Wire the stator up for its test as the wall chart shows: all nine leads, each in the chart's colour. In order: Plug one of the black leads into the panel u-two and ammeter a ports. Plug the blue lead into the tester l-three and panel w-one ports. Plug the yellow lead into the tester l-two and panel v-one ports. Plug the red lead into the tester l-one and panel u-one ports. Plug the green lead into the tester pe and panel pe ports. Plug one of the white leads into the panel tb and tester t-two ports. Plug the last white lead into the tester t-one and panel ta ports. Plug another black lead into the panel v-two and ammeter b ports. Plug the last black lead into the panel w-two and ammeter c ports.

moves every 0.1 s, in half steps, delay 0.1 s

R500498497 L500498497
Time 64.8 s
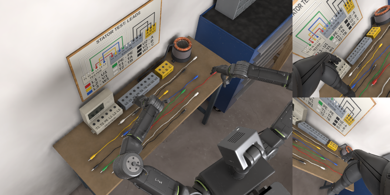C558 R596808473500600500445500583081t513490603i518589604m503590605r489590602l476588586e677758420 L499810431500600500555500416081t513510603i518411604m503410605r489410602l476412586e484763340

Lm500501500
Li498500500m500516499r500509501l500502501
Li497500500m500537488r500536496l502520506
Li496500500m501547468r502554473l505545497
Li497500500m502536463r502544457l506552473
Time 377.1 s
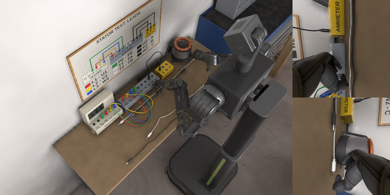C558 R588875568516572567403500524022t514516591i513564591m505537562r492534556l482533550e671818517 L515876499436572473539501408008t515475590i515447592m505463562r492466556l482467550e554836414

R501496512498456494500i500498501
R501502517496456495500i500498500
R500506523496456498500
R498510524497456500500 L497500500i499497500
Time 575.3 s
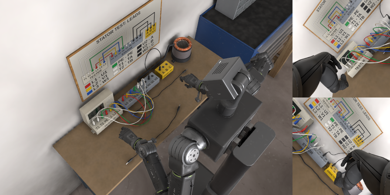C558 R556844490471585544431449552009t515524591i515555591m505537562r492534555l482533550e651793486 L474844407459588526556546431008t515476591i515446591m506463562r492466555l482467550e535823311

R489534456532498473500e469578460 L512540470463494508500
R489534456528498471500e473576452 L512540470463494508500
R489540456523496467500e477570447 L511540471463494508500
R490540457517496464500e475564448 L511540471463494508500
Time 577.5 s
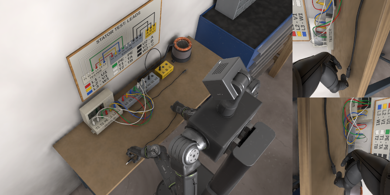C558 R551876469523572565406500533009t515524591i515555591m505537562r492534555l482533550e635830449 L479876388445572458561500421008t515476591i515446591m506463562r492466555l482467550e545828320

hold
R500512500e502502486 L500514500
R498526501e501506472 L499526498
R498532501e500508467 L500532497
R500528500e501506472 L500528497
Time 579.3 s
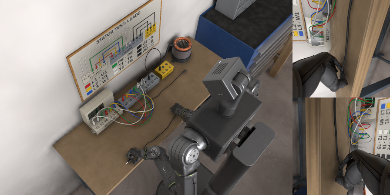C558 R550881469523572565406500533002t515529589i515550590m505537556r492534551l483533546e635832443 L479881388445573458561500421003t514472591i515451593m506463562r492466555l482467550e545829321

R498470497t500507497i501493498m500500498r500500498l500501498e506502472 L504470502t502485491i503514490m500500497l500500498
R495466494m500501498r500501498e503504462 L506466505t502483491i503514491r500500497
R495474494e501504472 L506474505t503482490i504516490m500500497l501500498
Rt501510495i502491495l500501499e501502484 Lt503481489m500500497r500500498l501500498
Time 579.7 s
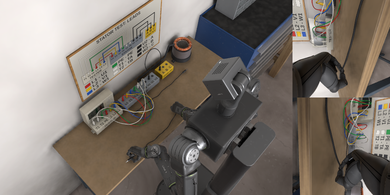C558 R550876468523573565406500533002t515529590i515550591m505537553r492534548l482534544e636832439 L480876388445573458561500420002t514472590i516452591m506463559r492466553l482467548e545828320

Rt501509496i501492496r500501499 Lr500500498
Rt501508496i501493496 Lm500500497r500500498l500500498
hold
Rr499501499 Lm500500498r500500498l500500498
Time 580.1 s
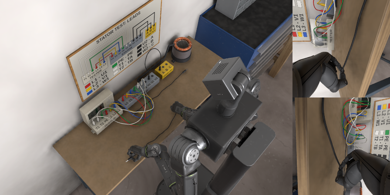C558 R550875468523572565406500533002t514529590i515550591m505538553r492535547l482535543e636832437 L480875388445572458561500420002t515472591i515452592m506463556r492467551l483467546e546828320

hold
R500508500 Lm500499498r500499498l500499499
R500522500
R500530500
R502528499
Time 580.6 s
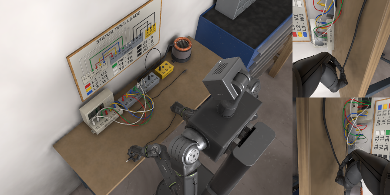C558 R550877468523572565406500533002t514529590i515550591m505538553r491536547l482535543e635832437 L480875388445572458561500421002t515472591i515452592m506462553r492466548l482466544e546828320

R502520499 Lr499499499l500499499
R502512499
hold
hold
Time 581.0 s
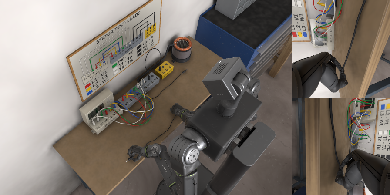C558 R550881468523572565406500533002t514529590i515550591m505538553r491536547l482535543e635833437 L480875388445572458561500421002t515472591i515452592m506462553r491465547l482465543e546828320

hold
Rt501504498i501496498
Rt499500500i500499500
Rt500499500i500501500
Rt500498500i500502500
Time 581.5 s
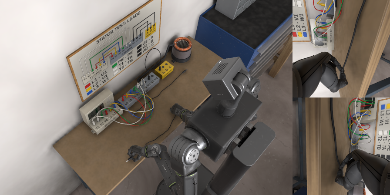C558 R550881468523572565406500533002t514529590i515550591m505538553r491536547l482535543e635833437 L480875388445572458561500421002t515472591i515452592m506462553r491465547l482465543e546828320

Rt501498500i500503500
Rt500498500
Rt500498500m500499502r500500501l500500501
Ri500501500m500499506r501497503l501498502
Ri499501500m500498506r500498505l500499504
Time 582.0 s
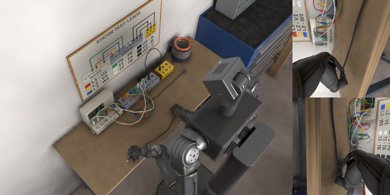C558 R550881468523572565406500533007t514526590i515553591m505538553r491536547l482535543e635833437 L480875388445572458561500421002t515472591i515452592m506462553r491465547l482465543e546828320

Rm500499506r500499503l500499503
Rm500500504r500500502
Rm500501503r500501503l500500501
Rl500500501
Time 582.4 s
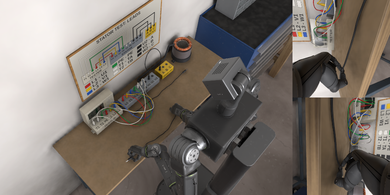C558 R550881468523572565406500533007t514525590i515554591m505536560r492534551l482533546e635833437 L480875388445572458561500421002t515472591i515452592m506462553r491465547l482465543e546828320

Rr500501503
Rt500505500i500495500m500500501r500499502l501500503
Rr500499502
Rt500504500
